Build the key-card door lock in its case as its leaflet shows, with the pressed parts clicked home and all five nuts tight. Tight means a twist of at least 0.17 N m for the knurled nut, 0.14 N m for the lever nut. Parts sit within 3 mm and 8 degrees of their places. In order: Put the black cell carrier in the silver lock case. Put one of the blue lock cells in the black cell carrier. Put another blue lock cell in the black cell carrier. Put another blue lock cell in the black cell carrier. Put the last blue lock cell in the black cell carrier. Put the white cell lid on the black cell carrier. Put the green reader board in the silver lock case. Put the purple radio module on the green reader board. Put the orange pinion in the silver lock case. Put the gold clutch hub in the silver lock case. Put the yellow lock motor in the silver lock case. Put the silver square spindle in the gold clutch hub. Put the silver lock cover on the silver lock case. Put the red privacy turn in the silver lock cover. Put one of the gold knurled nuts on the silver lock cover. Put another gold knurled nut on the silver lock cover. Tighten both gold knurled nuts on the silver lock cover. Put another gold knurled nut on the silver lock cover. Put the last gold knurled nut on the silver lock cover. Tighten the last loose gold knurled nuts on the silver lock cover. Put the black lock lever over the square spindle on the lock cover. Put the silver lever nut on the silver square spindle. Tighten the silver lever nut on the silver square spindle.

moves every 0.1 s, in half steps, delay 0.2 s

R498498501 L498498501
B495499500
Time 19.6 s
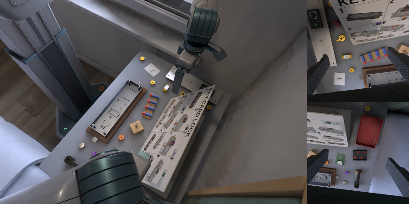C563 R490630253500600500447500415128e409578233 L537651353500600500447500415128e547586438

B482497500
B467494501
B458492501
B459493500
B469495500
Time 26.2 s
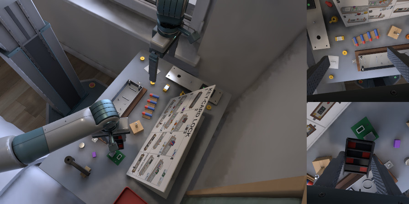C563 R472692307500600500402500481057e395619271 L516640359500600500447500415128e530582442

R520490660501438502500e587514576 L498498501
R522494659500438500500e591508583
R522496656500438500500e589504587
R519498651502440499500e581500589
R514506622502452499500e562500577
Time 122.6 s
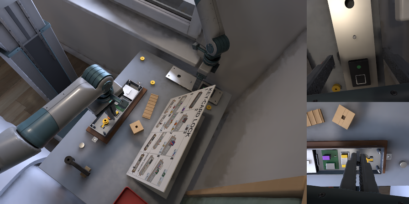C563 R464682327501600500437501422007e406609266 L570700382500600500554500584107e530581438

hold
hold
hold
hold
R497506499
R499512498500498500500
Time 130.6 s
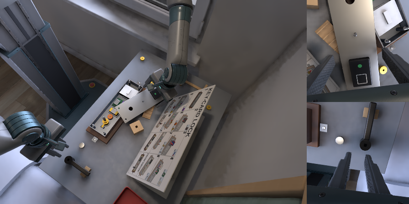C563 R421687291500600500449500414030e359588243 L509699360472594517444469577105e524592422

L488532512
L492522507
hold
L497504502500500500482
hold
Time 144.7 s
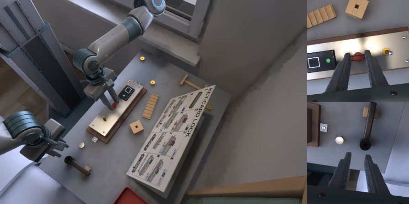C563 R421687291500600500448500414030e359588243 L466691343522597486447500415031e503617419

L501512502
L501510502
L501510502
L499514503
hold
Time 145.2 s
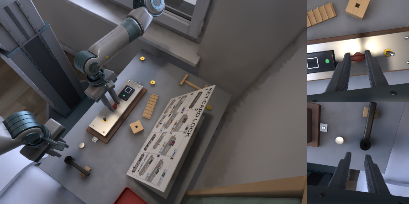C563 R421687291500600500449500414030e359588243 L466693343522597487448500415031e502618419

L499510503
hold
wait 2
L501508502
L501514502e500500496
L501514502
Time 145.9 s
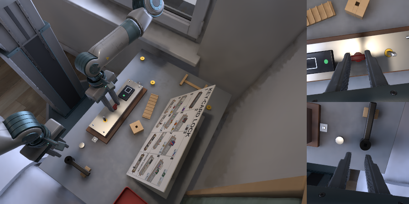C563 R421687291500600500449500414030e359588243 L466695343522597486448500415031e501618419

L501514502
hold
hold
L501508502
L501502502
L501496502
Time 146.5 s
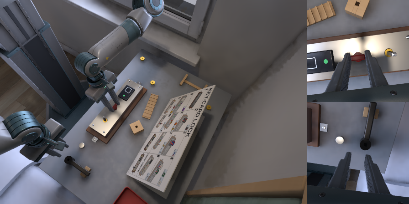C563 R421687291500600500449500414030e359588243 L466695343522597486448500415031e502618419

L501492502
L501490502
hold
hold
hold
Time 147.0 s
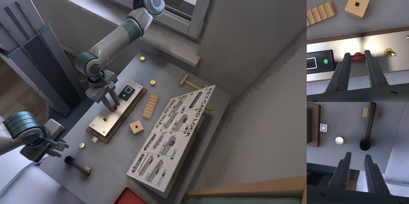C563 R421687291500600500448500414030e359588243 L466695343521597486448499415031e502618419

hold
L499502503
L499506503
L499506503
hold
hold
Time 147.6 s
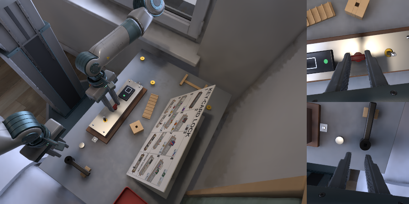C563 R421687291500600500448500414030e359588243 L466695343521597486448499415031e502618420

L499502503
hold
L501500502
hold
L502500503
hold
L501500506
L499500505
hold
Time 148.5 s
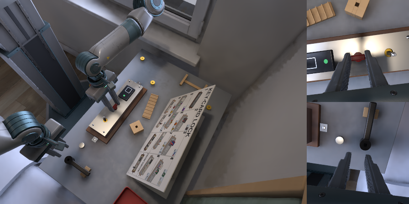C563 R421687291500600500448500414030e359588243 L466695342521597486448499415031e502618420

L496500505
L497500502
L496500500
L499498498
L501496497
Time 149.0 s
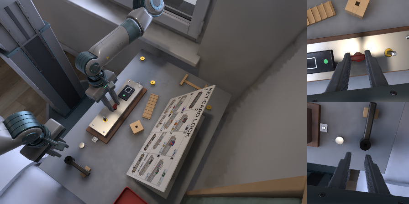C563 R421687291500600500449500414030e359588243 L466695343522597486448500415031e502618420

L503496501
L504498502
L502500503
L499502503
hold
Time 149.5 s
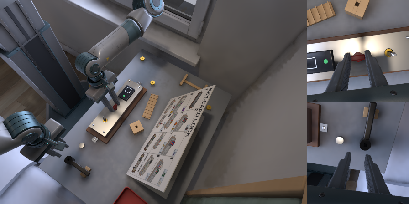C563 R421687291500600500449500414030e359588243 L466695342522597486448500415031e502618419

hold
R473490481 L499500503500500500514
R446486460 L499500503500500500507
R432494447 L499498503
R437508451 L499488505
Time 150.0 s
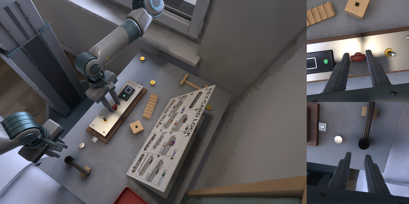C563 R419686289500600500448500414030e358588243 L466695343522597486448500415045e501618419

R458512469 L507462512501506502500e524476502
R478506487 L523438524502516503500e549456515
R495500499 L556444555507538508500e581428554
L587468588512558512500e598406595
L607492611514572512505e600392618
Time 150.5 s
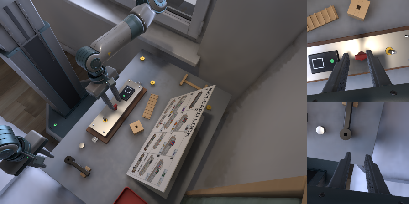C563 R409688281500600501449500414030e346580241 L469689345520597486443500418038e505615420

L614508619515578514500e586388619
L613526621517580513497e566396605
L614538619518578510500e548408585
L612550615517576506500e533426564
L607558606516570504500e523444542
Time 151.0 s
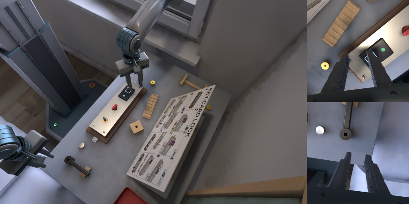C563 R409688281500600500449500414030e346580241 L492689368504599490408500461040e524594443

L581566582513552502500
L551566551509534499500
L522546526504516500504
L508522509
L500506504502502499497
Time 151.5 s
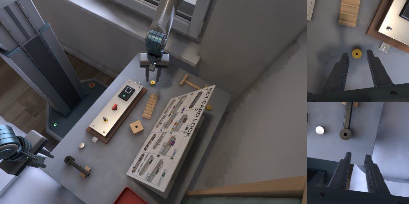C563 R409688281500600500448500414030e346580241 L510702386499600499400499500040e529584452

hold
hold
L499498503500500500507
L498498501
hold
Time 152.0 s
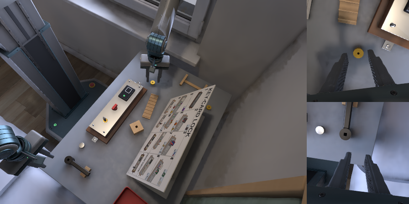C563 R409688281500600500449500414030e346580241 L511705387500600501400500503041e528585451

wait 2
L497520499500500500497
L497538499
L497538499
L499522498
hold
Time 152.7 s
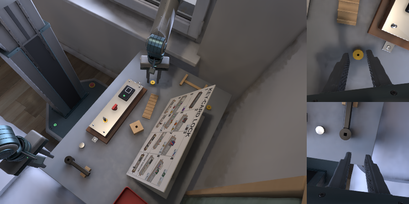C563 R409688281500600500449500414030e346580241 L510708387499600501400499503038e527587450

L499502503499500498478
L499500503
hold
hold
hold
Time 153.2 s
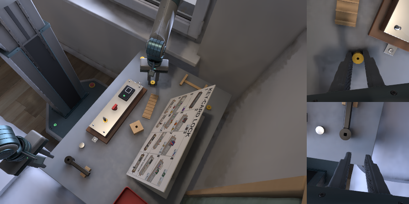C563 R409688281500600500449500414030e346580241 L510711386500600500400500503024e526589449

L499500503500500500490
L498494501
L491468493500498500500
L480438482
L455414459500494500500e517470478
L430406437500492500500e514478452
L415404418500490500500e511484428
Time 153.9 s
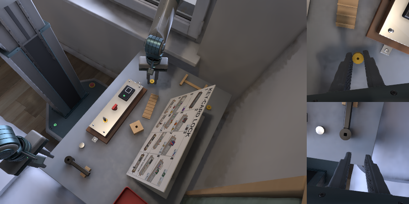C563 R409688281500600500449500414030e346580241 L508704384500600500400500502024e527587450

L406406411501490502500
L405410410501490502500
L401416407501490502500
L396432403500490500500e481510381
L392452399500490500500e469518369
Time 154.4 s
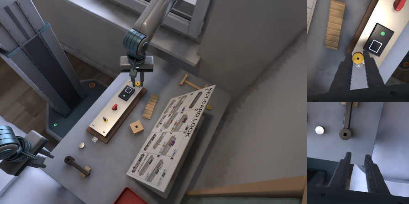C563 R409688281500600500449500414030e346580241 L490684366500600500400500494024e529584436

L387476395500488500500e453532365
L384500394500488500500e438542367
L384520394498488501500e421552375
L388536397498488501500e410554383
L393548401497488499500e403556395
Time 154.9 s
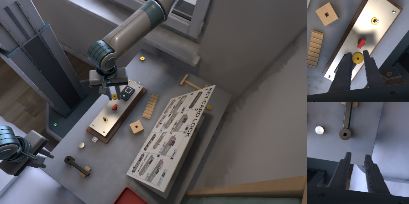C563 R409688281500600500448500414030e346580241 L466678343500600501401500486024e521589408

L400554408497490499500e400552406
L425560433497492499500e417546435
L455560459
L481544483
hold
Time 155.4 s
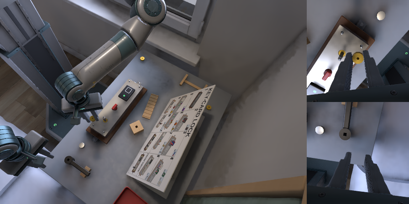C563 R409688281500600500449500414030e346580241 L445689323500600501402500478024e501600385

hold
hold
hold
L500504500
L500508500
